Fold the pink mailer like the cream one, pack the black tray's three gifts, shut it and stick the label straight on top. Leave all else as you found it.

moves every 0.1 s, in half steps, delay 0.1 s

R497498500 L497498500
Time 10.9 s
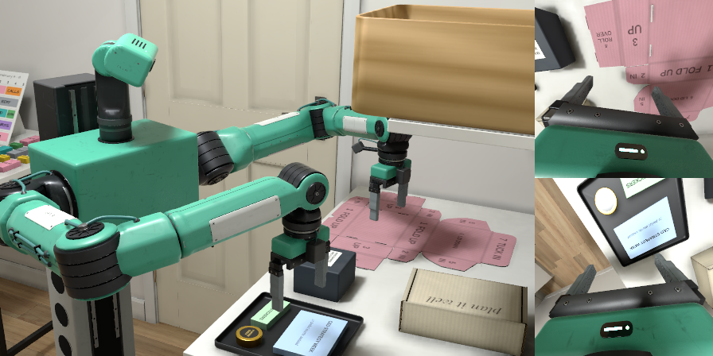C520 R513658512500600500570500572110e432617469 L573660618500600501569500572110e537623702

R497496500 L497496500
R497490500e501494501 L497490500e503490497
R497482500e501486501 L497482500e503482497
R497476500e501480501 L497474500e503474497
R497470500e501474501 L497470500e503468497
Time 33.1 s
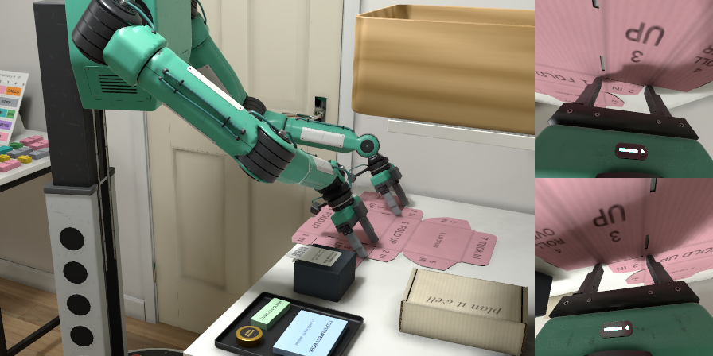C520 R562690626552583479545495589080e495605562 L596690694548583471545505589080e479629729

R424500505e484516479 L422500504
R431500504e485514484 L428500504
R456500503 L455500502
R484500499
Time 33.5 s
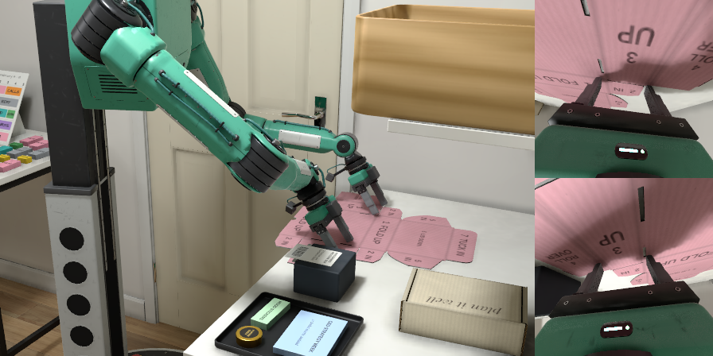C520 R548690627552583479545495589080e493607559 L583690695548583471545505589080e468633735

hold
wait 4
L499500499
hold
hold
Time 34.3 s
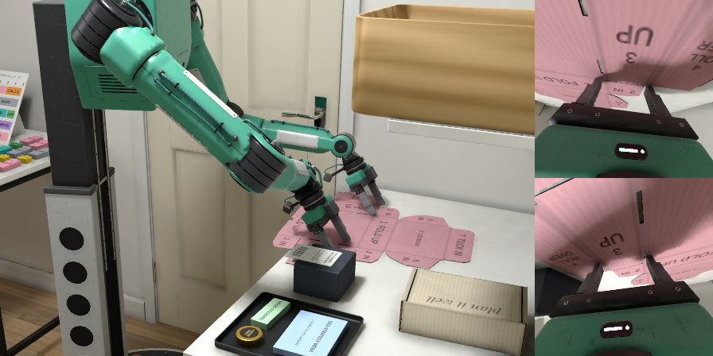C520 R548690627552583478546495589080e492608558 L582690695548583471545505589080e466633735

R510492495500488500500
R522484491500478500500
R535488483501484499500
R539496482
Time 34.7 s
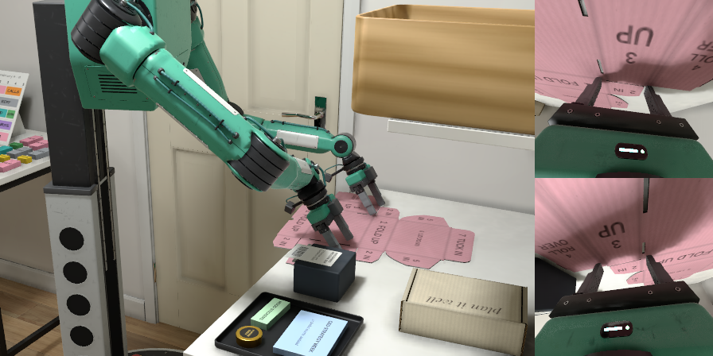C520 R552688626554583484536495593081e493605555 L582690695548583472545505589080e466633735

R535500486
R525504491e507492507
R511512494
R499516499
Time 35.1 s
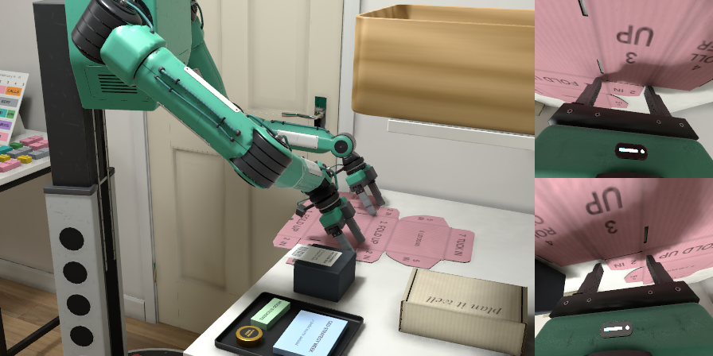C520 R558689623554583484536495593081e494604555 L582690695548583472545505589080e466633735

R482512505500504500500
R471504511500508500500
R462504517501510501500
R462504517503510503500
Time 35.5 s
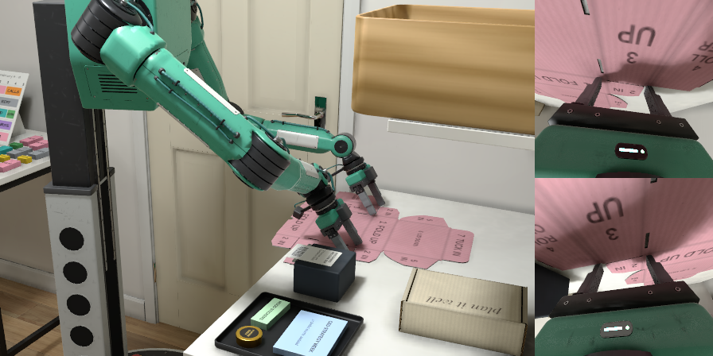C520 R554690625554582481540495592081e493606558 L582690695548583472545505589080e466633735

R464504515503510503500e495510512
R465504514503510500500e496510513
R476504511
hold
